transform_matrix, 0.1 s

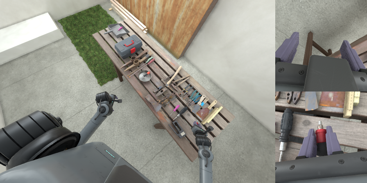R 509 -381 814, 68 -2 -73, -3 -100 0, 24. L 252 297 898, 9 -5 -99, 94 32 7, 94. Base. Camera 207 31 1660, 30 20 -93, 55 -84 0
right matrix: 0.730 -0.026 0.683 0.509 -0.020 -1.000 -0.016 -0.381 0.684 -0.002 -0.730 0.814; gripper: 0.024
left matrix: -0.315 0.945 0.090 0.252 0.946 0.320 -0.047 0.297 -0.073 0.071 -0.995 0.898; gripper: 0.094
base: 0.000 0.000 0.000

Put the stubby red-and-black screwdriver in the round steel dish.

right matrix: 0.714 -0.190 0.674 0.497 -0.138 -0.982 -0.131 -0.372 0.686 0.001 -0.727 0.826; gripper: 0.000
left matrix: -0.315 0.945 0.090 0.251 0.946 0.320 -0.046 0.297 -0.072 0.071 -0.995 0.898
